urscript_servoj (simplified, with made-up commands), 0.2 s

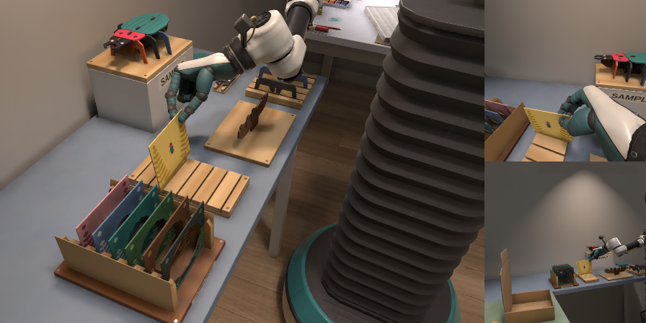R joints -29 35 111 -28 -57 136, 358 -461 111, 68 -1 -73, 7 -99 8, 0, tips 15 41 124, 23 54 125, 6 53 125, -10 40 60, -21 41 54. Torso joints 444. Base. Camera 866 -88 540, -68 -32 -65, -46 89 4
servoj([-0.5111, 0.6043, 1.9327, -0.4969, -0.9923, 2.3722])
rq_move(255)
set_thumb([0.015, 0.041, 0.124])
set_index([0.023, 0.054, 0.125])
set_middle([0.006, 0.053, 0.125])
set_ring([-0.010, 0.040, 0.060])
set_little([-0.021, 0.041, 0.054])
set_torso([0.444])
set_base([0.000, 0.000, 0.0000])

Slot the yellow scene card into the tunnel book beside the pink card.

servoj([-0.4702, 0.6748, 2.0359, -0.3926, -1.1169, 2.3110])
set_thumb([0.017, 0.056, 0.118])
set_index([0.022, 0.047, 0.122])
set_middle([0.005, 0.046, 0.121])
set_ring([-0.010, 0.041, 0.057])
set_little([-0.021, 0.041, 0.052])
set_base([0.000, 0.000, 0.0001])
